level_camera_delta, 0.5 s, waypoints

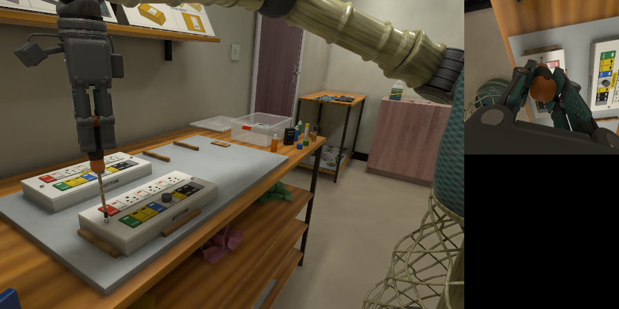R -217 137 439, 0 100 0, -52 0 86, 28. Base. Camera 1138, 2 34 94, 100 -5 0

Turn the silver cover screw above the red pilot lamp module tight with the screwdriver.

R501501499500380499491
